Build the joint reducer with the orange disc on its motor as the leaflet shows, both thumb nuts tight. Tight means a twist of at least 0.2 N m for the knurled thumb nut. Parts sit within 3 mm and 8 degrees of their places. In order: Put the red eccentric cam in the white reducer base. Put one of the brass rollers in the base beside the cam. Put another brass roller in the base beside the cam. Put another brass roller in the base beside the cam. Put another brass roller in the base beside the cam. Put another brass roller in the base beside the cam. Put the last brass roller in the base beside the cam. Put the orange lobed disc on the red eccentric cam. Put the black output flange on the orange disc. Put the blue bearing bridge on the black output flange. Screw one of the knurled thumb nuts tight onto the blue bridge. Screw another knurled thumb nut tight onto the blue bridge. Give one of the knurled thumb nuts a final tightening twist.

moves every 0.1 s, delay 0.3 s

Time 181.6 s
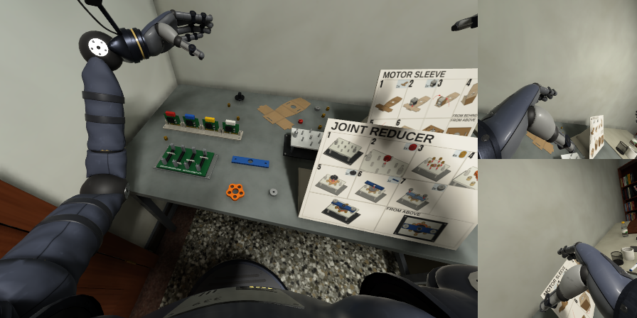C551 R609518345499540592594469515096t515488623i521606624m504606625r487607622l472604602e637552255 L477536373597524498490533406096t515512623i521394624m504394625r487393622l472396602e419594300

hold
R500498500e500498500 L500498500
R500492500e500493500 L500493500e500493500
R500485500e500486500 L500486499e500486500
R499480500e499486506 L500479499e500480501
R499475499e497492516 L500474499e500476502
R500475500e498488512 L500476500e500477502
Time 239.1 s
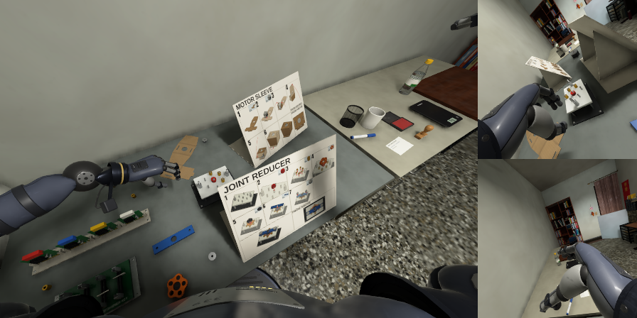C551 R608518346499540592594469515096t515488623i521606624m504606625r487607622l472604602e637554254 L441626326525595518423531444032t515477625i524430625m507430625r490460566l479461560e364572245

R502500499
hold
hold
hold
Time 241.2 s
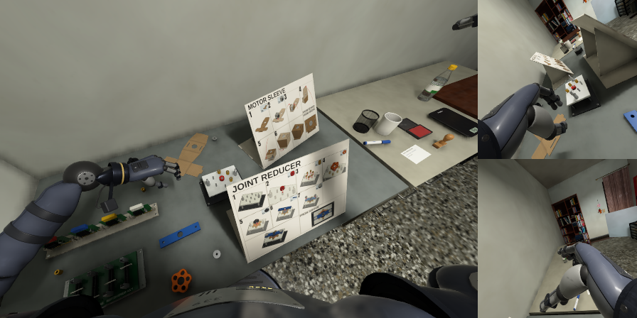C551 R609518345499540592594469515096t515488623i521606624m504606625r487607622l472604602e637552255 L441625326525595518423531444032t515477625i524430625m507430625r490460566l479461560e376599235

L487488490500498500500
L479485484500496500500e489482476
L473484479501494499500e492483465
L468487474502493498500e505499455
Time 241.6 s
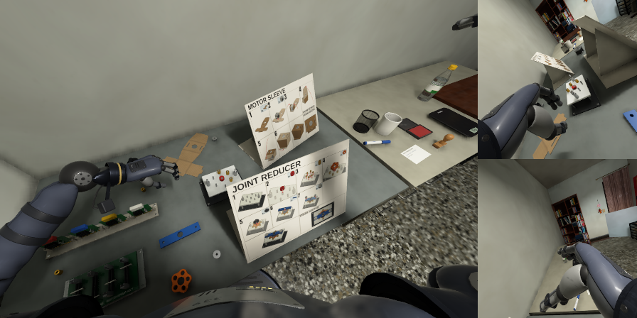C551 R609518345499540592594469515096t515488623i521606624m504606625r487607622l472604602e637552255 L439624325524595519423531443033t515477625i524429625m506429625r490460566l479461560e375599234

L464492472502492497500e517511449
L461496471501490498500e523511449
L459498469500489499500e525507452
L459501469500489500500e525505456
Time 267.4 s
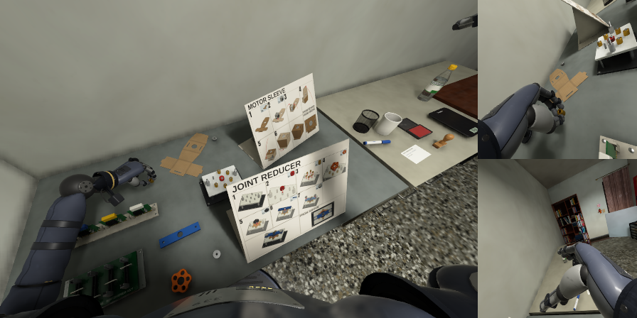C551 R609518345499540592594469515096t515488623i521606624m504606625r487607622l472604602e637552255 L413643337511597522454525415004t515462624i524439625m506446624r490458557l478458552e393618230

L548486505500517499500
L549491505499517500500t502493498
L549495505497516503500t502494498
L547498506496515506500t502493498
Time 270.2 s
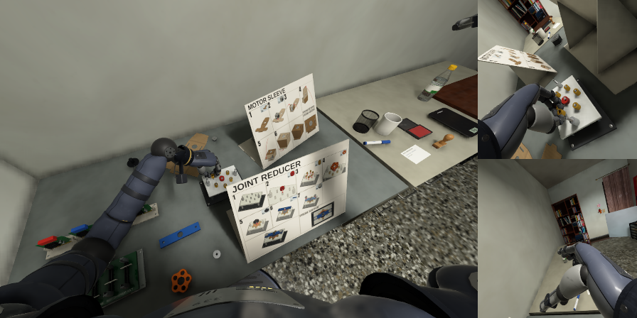C551 R609518345499540592594469515096t515488623i521606624m504606625r487607622l472604602e637552254 L471643343504600504410506458004t515462624i524439625m506446625r490457556l478458551e410619268

L500505500
L500503500
hold
hold
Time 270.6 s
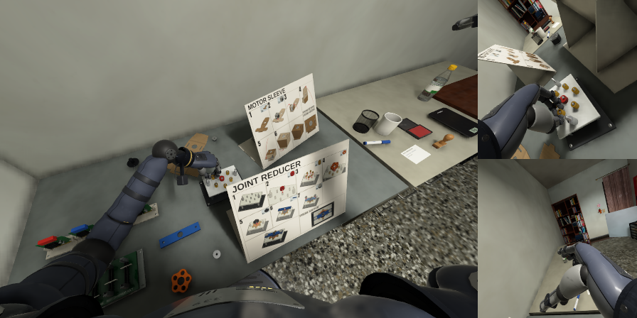C551 R609518345499540592594469515096t515488623i521606624m504606625r487607622l472604602e637552254 L471645343504600503409505458004t515462624i524439625m506446625r490457556l478458551e410619267

L500501500t502496499i499504499m500501500
Lt501499500i500501500m500501500
Lt500501500i500499500m500499500
L499498500t500502500i500498500m500497500
L499492499t500503500i500497500m500495500
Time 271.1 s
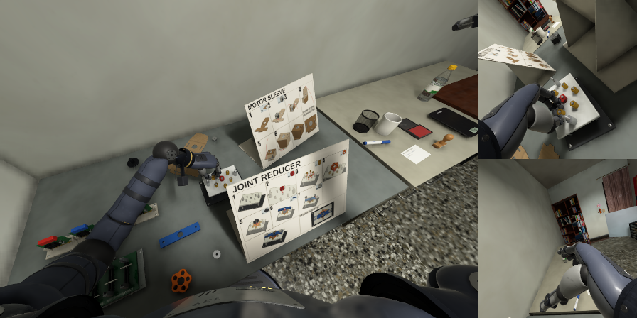C551 R609518345499540592594469515096t515488623i521606624m504606625r487607622l472604602e637552254 L472646343504600503410505458004t515462624i524439625m506446625r490457556l478458551e410619267

L500484499t500504500i500496500m500495500
L499476498501499498500t500512500i500490500m500485500r500502504l500501504
L498470496502497495500i500492500m500488500r500501504l500501503
L497469492503494491500i500497500r500502507l501502506
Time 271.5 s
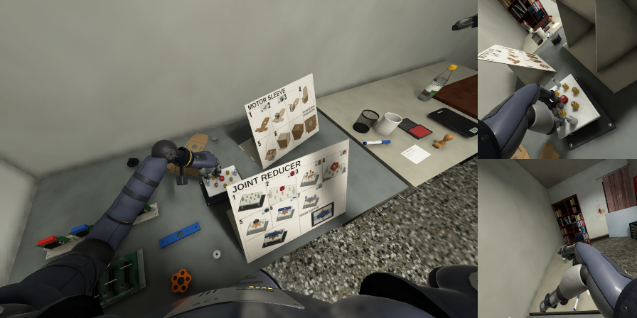C551 R609518345499540592594469515096t515488623i521606624m504606625r487607622l472604602e637552254 L471643343504600504409506458010t515465624i524436625m506443625r490457556l478458551e410619267

L496471488505493489500l500500503
L495476484505493490500r500500504l500500503e494508475
L495483482504494492500r500500502l500500502
L496492484503496494500r500500502
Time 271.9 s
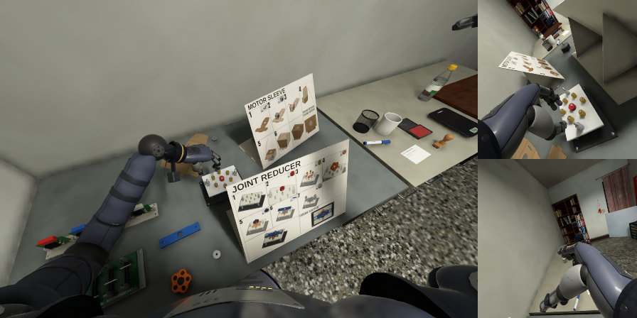C551 R609518345499540592594469515096t515488623i521606624m504606625r487607622l472604602e637552254 L471630340514599508413516453030t515475624i524429625m506431625r490459561l478460555e407618266

L497498487502498496500
Lr500500502l501500501
L500501498
hold
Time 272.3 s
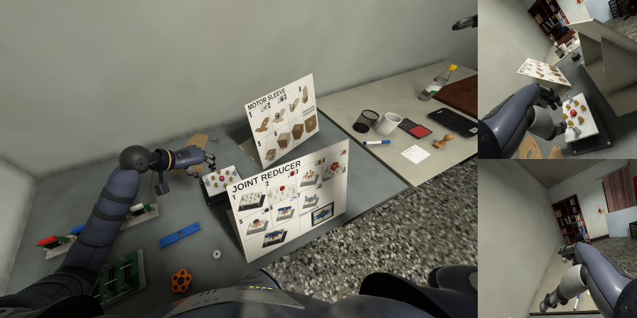C551 R609518345499540592594469515096t515488623i521606624m504606625r487607622l472604602e637552255 L469624334524596516420529447031t515476624i524430625m506430625r490459565l478460558e405621255

L500500500l500501501
hold
Lt500504501i499494501m500503498
Lt500515502i497483502m499516487
Lt500527501i495474501m499526468
Lt501529499i493472498m500521462
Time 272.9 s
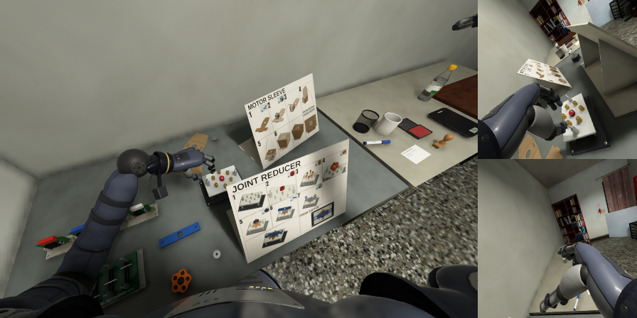C551 R609518345499540592594469515096t515488623i521606624m504606625r487607622l472604602e637552255 L469624333524596516420529448031t515476624i524430625m506430625r490459566l478461560e404622253

Lt501523497i494480497m501510468
Li496490497m501502480
hold
Lm500500495
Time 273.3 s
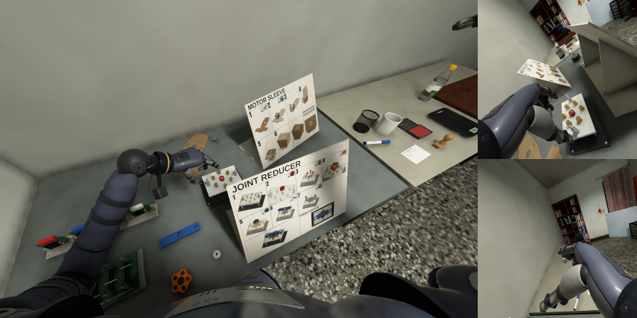C551 R609518345499540592594469515096t515488623i521606624m504606625r487607622l472604602e637552255 L469624333524596516420529448065t515507625i517398625m505456585r490459566l478461560e404622253

L500500498t499496501i499504501m500500498
L498500490500502500500t500490501i500505501
L495500480499504501500t500492501i500505500m500500499
L493500469499508501500t500494500i500501499
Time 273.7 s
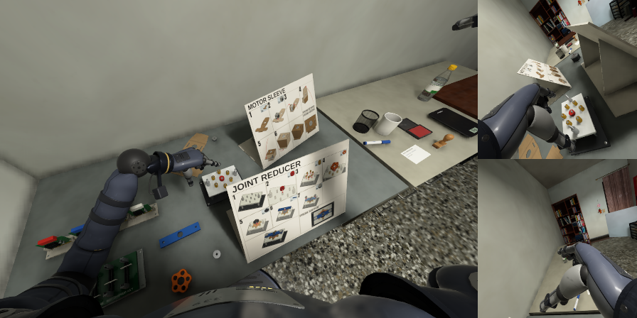C551 R609518345499540592594469515096t515488623i521606624m504606625r487607622l472604602e637552255 L469624333524596516420529448070t515512623i515397625m506457575r490459566l478461560e404622253

L491500460500512501500i500498499
L490501455500515500500i500496498e480491471
L490501453499517499500i500496498e481489470
L490503455499518500500i500496498e481487473
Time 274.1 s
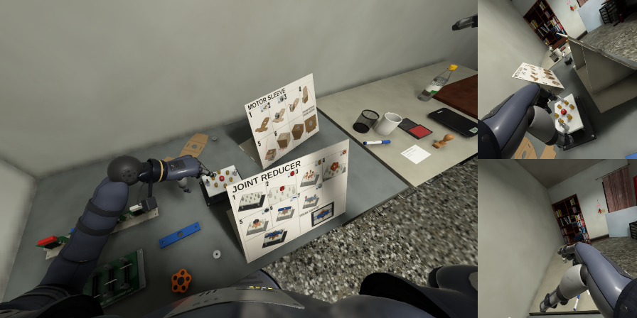C551 R609518345499540592594469515096t515488623i521606624m504606625r487607622l472604602e637552255 L467624322525596514415528455056t515502624i515407627m506456574r490459566l478461560e400620247

L490506458500519501500t500498500i500493498e483487477
L491509460499519501500t500494501i500498499m500500498r500500498l501499499
L492512462499519500500t500501500i500496498m501500500r500501500l501500500
L492516463499518500500m500500501
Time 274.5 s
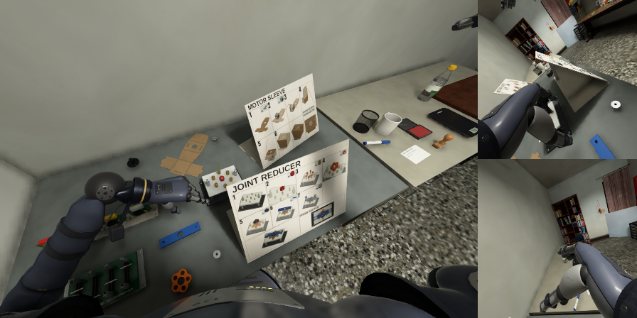C551 R609518345499540592594469515096t515488623i521606624m504606625r487607622l472604602e637552254 L463625302527596507407528478055t515502624i515407627m506456574r490459566l478461560e391616234

L492519463499518502500m500500501
L493520465500517505500
L494522468501516508500
L495522470502514510500i500494498e496494492
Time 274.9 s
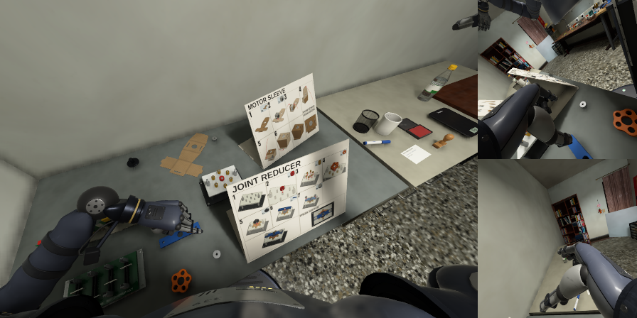C551 R609518345499540592594469515096t515488623i521606624m504606625r487607622l472604602e637552255 L459631284527596499404527505054t515501624i515408627m506456574r490460566l479461560e385610225

L496522471503513512500t500496501i500495499r500499499e498495492
Re500498498 L496521472504511512500t500491501i499500500m500500497r500500498l500500498e497494491
L496520473503509510500t500487501i500505501r500500497l500500497
L496515480502506506500m500500497r500500497l501500497
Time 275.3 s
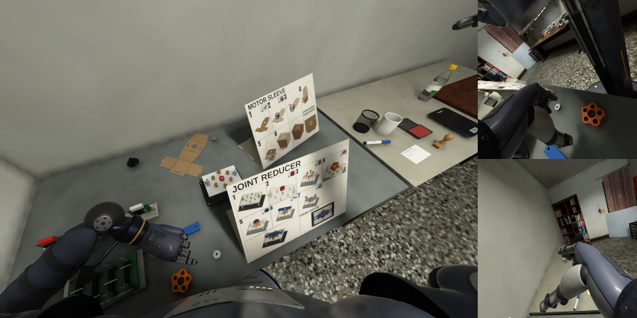C551 R609518345499540591594469515096t515488623i521606624m504606625r487607622l472604602e637552255 L457641270514599496405514528055t515502624i515407627m506456574r490460566l479461560e382606219

L497510487501504503500i500505501m500500497r500500497l501499497
L499506493t500511499i500493498m500500503r500500503l500500503
L500502497t500513499
L500500499500500500500
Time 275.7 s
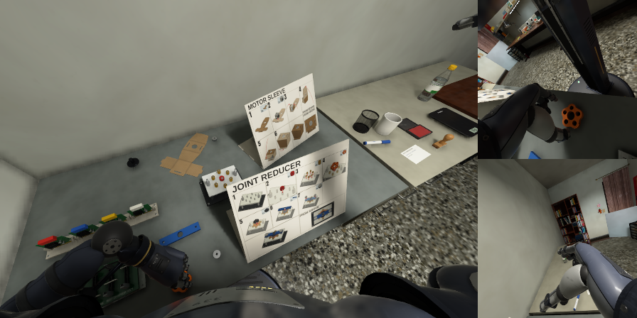C551 R609518345499540592594469515096t515488623i521606624m504606625r487607622l472604602e637552255 L454649260501600500408501539042t515490625i515410628m506456571r490460563l479461557e381603215

Li500495498
hold
Li500494498
Lt500495501i500495499m500500499r500500499l500500499
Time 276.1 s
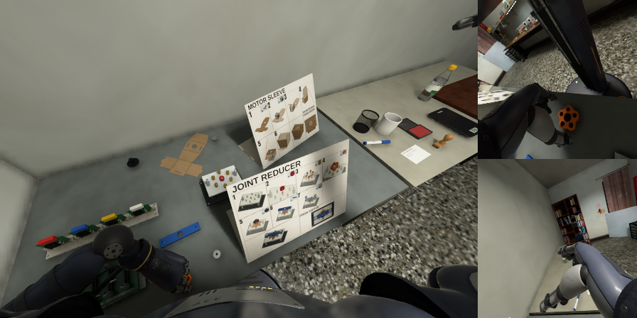C551 R609518345499540592594469515096t515488623i521606624m504606625r487607622l472604602e637552255 L454650258500600500409500541055t515502624i515407627m506456574r490460566l479461560e381602214

L500502500t500496500i500495498m500501500
L500509500t500496500i500497499m500500501
L500516500i500499499m500500501
L500519500500501500500t500497500i500498499l500500501
L499518500t500496500i500496498r500500501
L500514500
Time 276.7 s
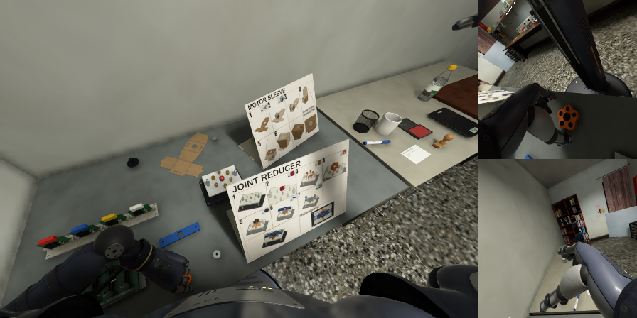C551 R609518345499540592594469515096t515488623i521606624m504606625r487607622l472604602e637552255 L454651259500600500409500540052t515498625i515405627m506457574r490460566l479461559e381602214

L500510500t500497500i500491498
L500505500t500497500
Lt500497500
hold
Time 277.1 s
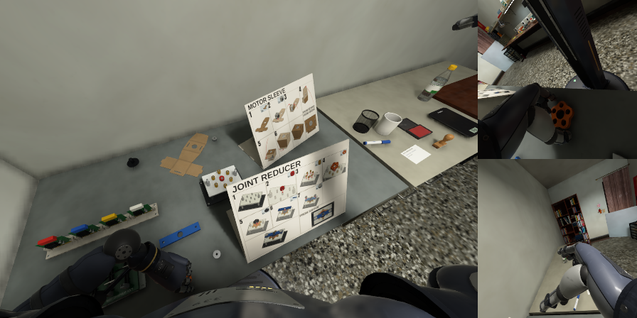C551 R609518345499540592594469515096t515488623i521606624m504606625r487607622l472604602e637552255 L454659258500600500409500541048t515495625i515407627m506457575r490460566l478461560e383604213

Lt500496500
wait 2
Lt500497500
Lt500497500
hold
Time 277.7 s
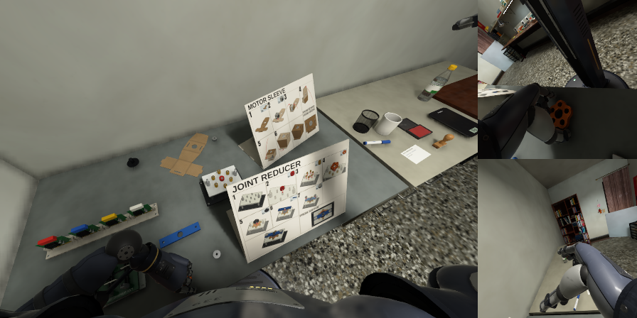C551 R609518345499540592594469515096t515488623i521606624m504606625r487607622l472604602e637552255 L454660259500600500409500541048t515491625i515399625m506457575r490460566l478461560e383604213

Lt500497500
Lt500497500
Lt500497500
Lt500497500
hold
Lt500502500
Lt500497500i500505501m500500499r500500499l500500499
Lt501492499i500510502m500500497r500500497l501500497
Lt501488499i500513503
Lt501489499m500500497r500500497l501499497
Lt500492499i500505500m500500497r500500497l501499497
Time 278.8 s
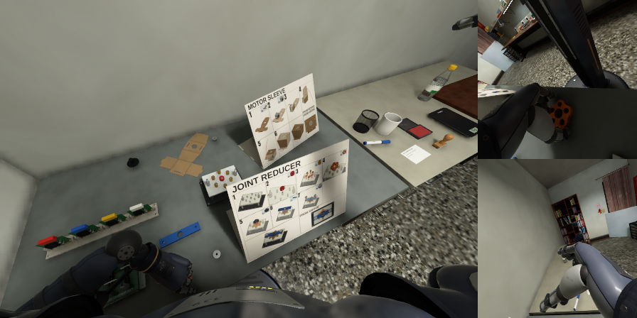C551 R609518345499540592594469515096t515488623i521606624m504606625r487607622l472604602e637552255 L454660259500600500409500541044t515489625i515403626m506457574r490460566l478461560e383604213

Li500506500m500500497r500500497
L500499500i500507500m500500497r500500497l500500498
Lt500494499i500509500m500500497r500500497l500500498
Lt500493499m500500497l500500498
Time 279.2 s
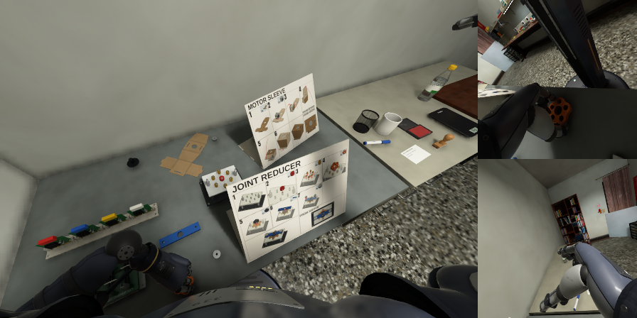C551 R609518345499540592594469515096t515488623i521606624m504606625r487607622l472604602e637552255 L454660258500600500409501541032t516480624i515410628m506456570r490460562l479460556e383604213

Lt501492499m500500497r500499497l500499498
Lt501491499i501508500m500500497l500499498
Lm500500497
Lm500499498r499499499l500499499
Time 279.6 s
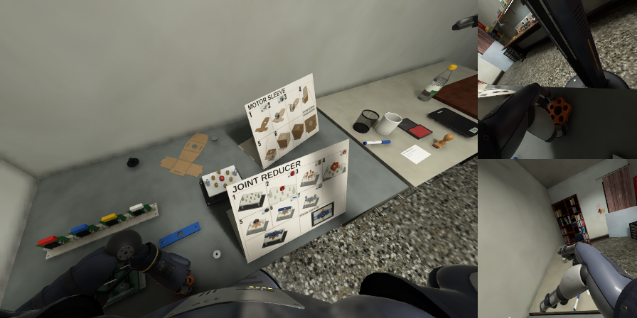C551 R609518345499540592594469515096t515488623i521606624m504606625r487607622l472604602e637552255 L454660258500600500409500541031t515480624i515412627m506456567r491460559l479460553e383604213

hold
Lt500496499i500504500
Lt500501500i499500500m500501501r501501500l500501500
Lt500502500i500499500
Lt500503500i500497501
Lt500503500
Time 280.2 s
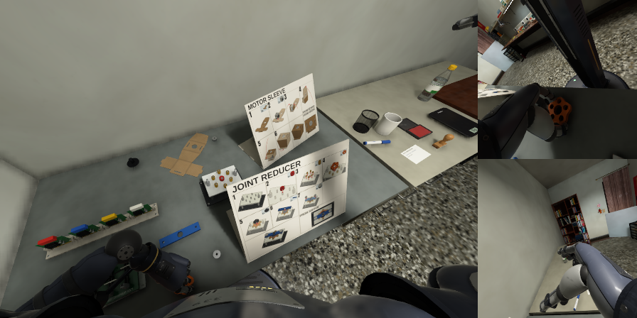C551 R609518345499540592594469515096t515488623i521606624m504606625r487607622l472604602e637552255 L454660259500600500409500541031t515479624i516411627m506456563r490459557l478459551e383604213

Lt500504500i500498500m500500501r500500501l500500501
Lt500513500i500499499m500500505r499500503l501502502
Li500499498m500500506r499500507l501501505
Lt500510500m500500506r499499505
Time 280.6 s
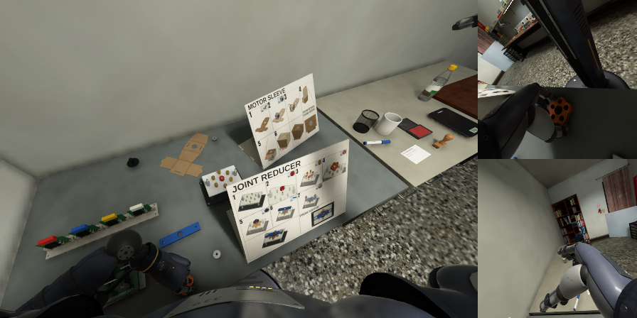C551 R609518345499540592594469515096t515488623i521606624m504606625r487607622l472604602e637552255 L454660259500600500409500541036t515483624i515407627m506457564r491460557l478460551e383604213

L501500499m500500504
L503500498i500499499m500500503r500500502l500500503
L504500497501501501500i500502500m500500503r500500502l500500502
L503500498t500501500r500500502
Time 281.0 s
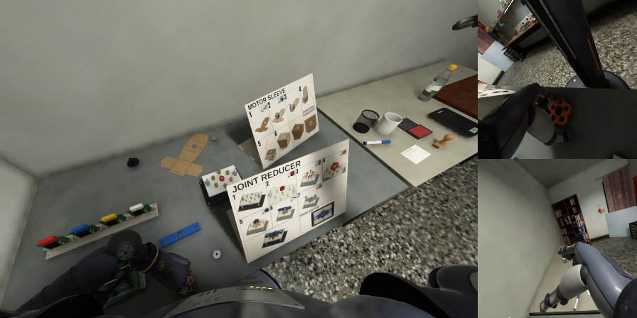C551 R609518345499540592594469515096t515488623i521606624m504606625r487607622l472604602e637552255 L454660259500600500409500541047t515494624i515408627m506457570r490460562l479461556e383604213

L502500499r500500502l500500502
hold
hold
L500500499500502500500t500494500i499503499
